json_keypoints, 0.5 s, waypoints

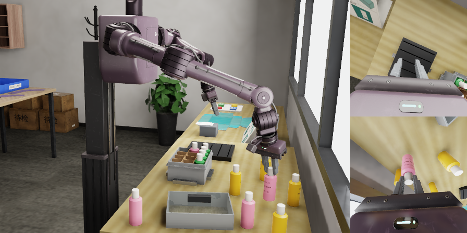R 650 -240 148, 17 30 -94, -88 48 0, 23. L 369 363 208, 32 10 -94, 33 -95 1, 35. Base. Camera 621 -1544 624, -23 95 -23, 97 24 2
{"right": {"points": [630.1, -276.4, 261.1, 668.9, -250.5, 148.4, 631.6, -230.1, 148.3]}, "left": {"points": [329.7, 351.1, 320.8, 377.6, 337.6, 208.2, 359.7, 389.3, 207.7]}, "base": [0.0, 0.0, 0.000]}

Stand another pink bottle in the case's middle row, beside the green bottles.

{"right": {"points": [574.6, -233.6, 355.8, 610.8, -205.7, 243.2, 577.3, -188.1, 243.2]}, "left": {"points": [329.1, 351.0, 320.7, 377.0, 337.6, 208.1, 359.2, 389.4, 207.7]}, "base": [-0.1, -0.2, 0.000]}
